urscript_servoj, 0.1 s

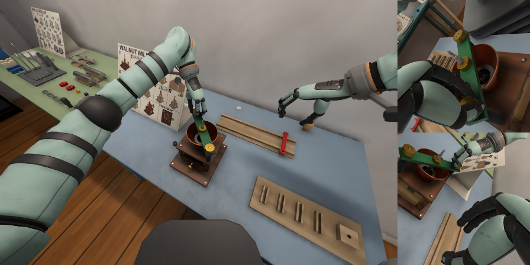R joints 43 89 -5 127 130 -86 28, 404 -248 261, 1 -1 -100, 64 77 0, 38, tips 12 14 104, 18 64 105, 4 64 105. L joints 88 22 -45 57 159 -140 -33, 511 10 182, 0 0 -100, 82 57 0, 9, tips 25 -30 102, 21 -51 105, 3 -54 105. Torso joints 203. Base. Head 0 43. Camera 164 -1 516, 60 0 -80, 0 -100 0
servoj([0.7553, 1.5510, -0.0933, 2.2238, 2.2701, -1.5079, 0.4891]) # right
rq_move(135) # right
set_thumb([0.012, 0.014, 0.104]) # right
set_index([0.018, 0.064, 0.105]) # right
set_middle([0.004, 0.064, 0.105]) # right
servoj([1.5431, 0.3838, -0.7772, 0.9988, 2.7686, -2.4426, -0.5779]) # left
rq_move(225) # left
set_thumb([0.025, -0.030, 0.102]) # left
set_index([0.021, -0.051, 0.105]) # left
set_middle([0.003, -0.054, 0.105]) # left
set_torso([0.203])
set_base([0.000, 0.000, 0.0000])
set_head([-0.0001, 0.7494])

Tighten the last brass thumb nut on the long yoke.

servoj([0.7543, 1.5497, -0.0940, 2.2216, 2.2696, -1.5081, 0.4870]) # right
set_middle([0.004, 0.065, 0.105]) # right
servoj([1.5511, 0.3773, -0.7793, 0.9810, 2.7643, -2.4444, -0.5787]) # left
rq_move(250) # left
set_thumb([0.017, -0.027, 0.103]) # left
set_index([0.018, -0.051, 0.104]) # left
set_middle([0.004, -0.058, 0.105]) # left
set_base([0.000, 0.000, 0.0006])
